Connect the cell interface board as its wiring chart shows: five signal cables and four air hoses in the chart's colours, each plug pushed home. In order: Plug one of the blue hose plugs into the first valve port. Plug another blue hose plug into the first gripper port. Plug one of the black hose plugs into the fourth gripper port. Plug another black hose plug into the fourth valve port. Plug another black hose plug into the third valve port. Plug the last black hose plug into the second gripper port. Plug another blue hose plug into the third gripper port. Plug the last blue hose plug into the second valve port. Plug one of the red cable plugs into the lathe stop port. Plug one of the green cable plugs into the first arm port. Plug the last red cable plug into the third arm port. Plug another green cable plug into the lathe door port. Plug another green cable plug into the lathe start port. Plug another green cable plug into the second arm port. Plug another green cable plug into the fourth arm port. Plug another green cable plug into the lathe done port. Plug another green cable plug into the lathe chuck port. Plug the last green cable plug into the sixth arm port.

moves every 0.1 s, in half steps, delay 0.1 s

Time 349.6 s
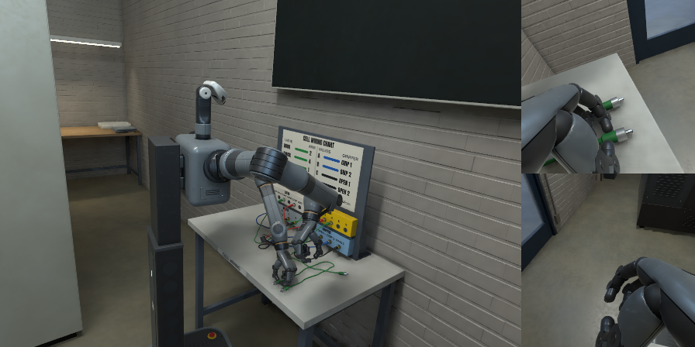C516 R557649493538586465414519453008t517529607i525564609m506544575r487540567e513561469 L537704541475595481430496572001t517468607i525444608m506456572r487459564e502604631

L499422502t501495498m500500499
L499416508500506500500t501494498i500505498r500500499
L500414517500512500500t501493498i500506497m500500499
L500414534500524500500t501493497i499507496m500500499r500500499e500454551
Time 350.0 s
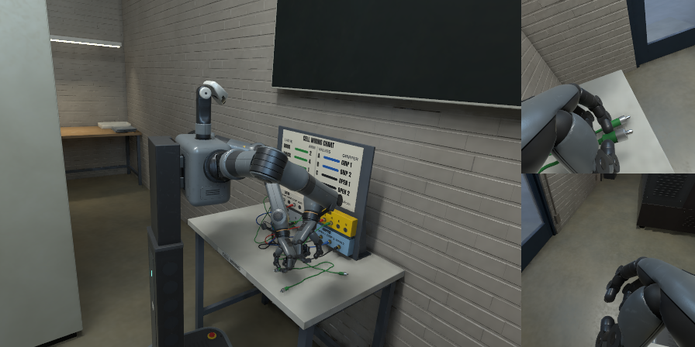C516 R557649493538586465414519453008t517529607i525564609m506544575r487540567e513561469 L537688542475595482431496573000t517467607i525444609m506456571r487459563e505588633

L498420551502536501500t501492497i499508496m500500499
L498432566501546503500t501491496i499509495m500500499r500500499
L496442571501552503500
L497450576501556503500
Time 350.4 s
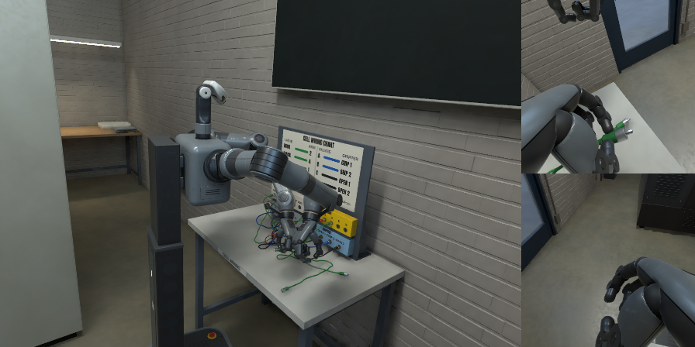C516 R557649493538586465414519453008t517529607i525564609m506544575r487540567e513560469 L536670552472595489451496587000t517467608i525445610m506456570r487459562e504579646

L497456576501556503500t502490496i499510494m500500499r500499499
L497460576501556503500t502489495i499511493
L497464576499556502500
L496466578499556502500t503488494i499512492m500500499r500500499
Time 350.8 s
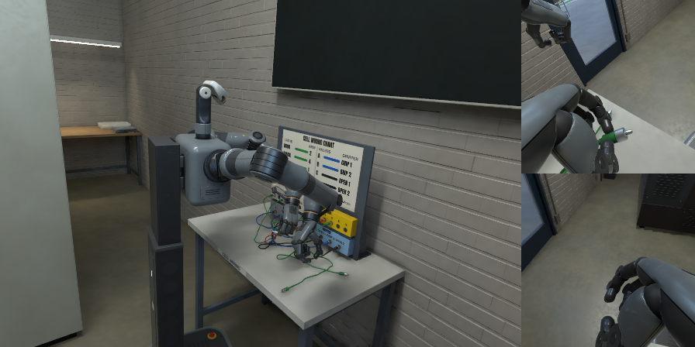C516 R557649493538586465414519453008t517529607i525564609m506544575r487540567e513560469 L535660569470595502490495599000t516467608i525445610m506456569r487459561e501579655

L494468577502556501500
L496472578502556501500t503487494i499513492m500500498r500500499
L494476577502556501500
L494478577502556501500t503486493i499514491r500500499
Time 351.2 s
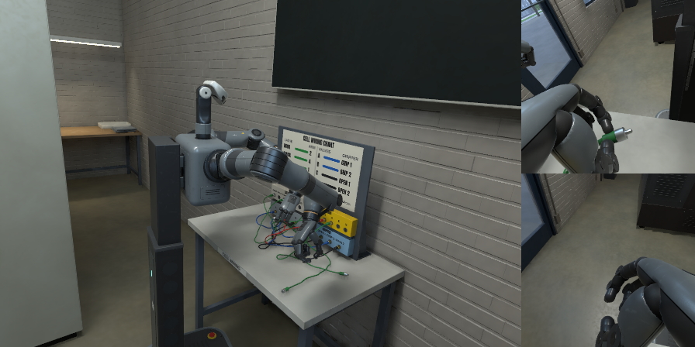C516 R557649493538586465414519453008t517529607i525564609m506544575r487540567e513560469 L534653586474596514531495595000t517467608i525445610m506456568r487458560e500576658

L495480580502556501500
L495484580502554501500t503484492i499515489
L493488579502554501500
L491490578502556501500t504483491i499516488m500499499r500499499
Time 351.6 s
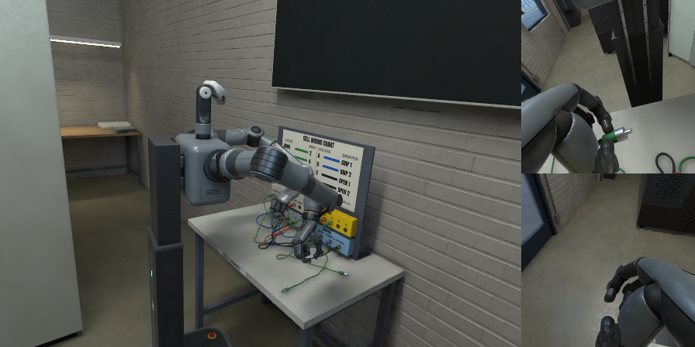C516 R557649493538586465414519453008t517529607i525564609m506544575r487540567e513560469 L533649602483596523566494575000t517466608i525445610m506456567r487459559e499572659

L491494578502556501500
L493498579502556501500
L493500581502556501500t504482490i499518487m500500499r500500499
L493502581502556501500
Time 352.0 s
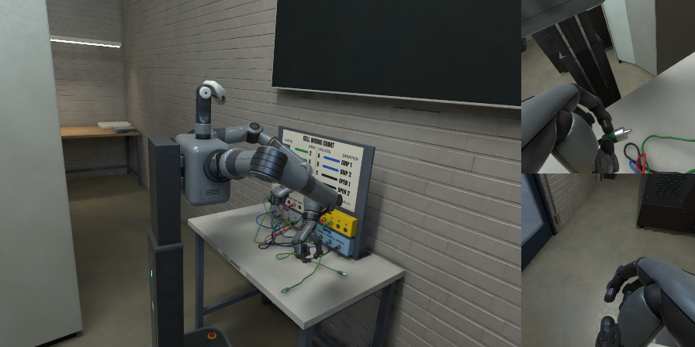C516 R557649493538586465414519453008t517529607i525564609m506544575r487540567e513560469 L532647619495596528591492542000t517466608i525445610m506455566r487458558e497568662

L493506581499554502500t504481490i499519486m500500498r500500499
L493510581499554502500
L491512580500556500500
L491514580500556500500
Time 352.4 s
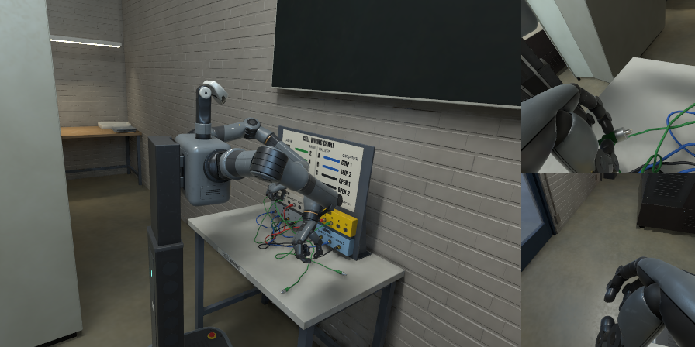C516 R557649493538586465414519453008t517529607i525564609m506544575r487540567e513560469 L531648636507596528600492502000t517466608i525445610m506455564r487458557e493563667

L493516581500554500500
L493518581500554500500
L496522578500552500500e468480528
L506532573500544500500e477492521
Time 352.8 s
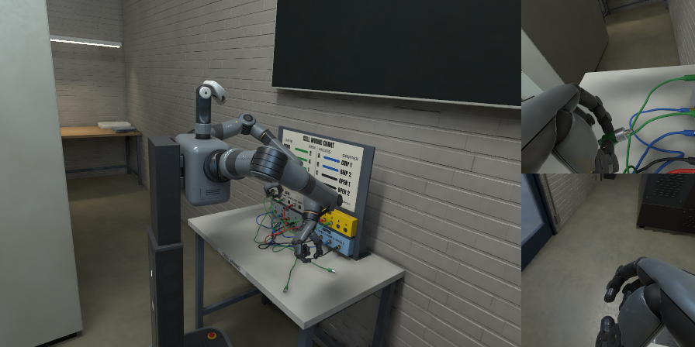C516 R557649493538586465414519453008t517529607i525564609m506544575r487540567e513560469 L530651654519596522592491462000t517466608i525445610m506455564r486458557e487559674

L518544565500536500500
L526552549500522500500
L531554531
L529546520
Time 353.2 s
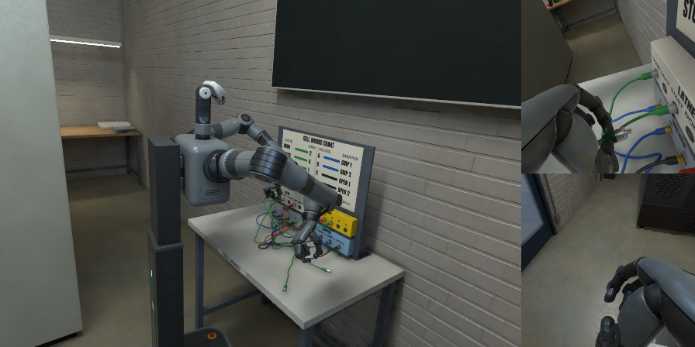C516 R557649493538586465414519453008t517529607i525564609m506544575r487540567e513561469 L534660667524596516578491439000t517466608i525445610m506455564r486458557e484561678

L521536512
L510520506
Lt504482491i499518487r500499499
Lt503486494i499514490m500500499
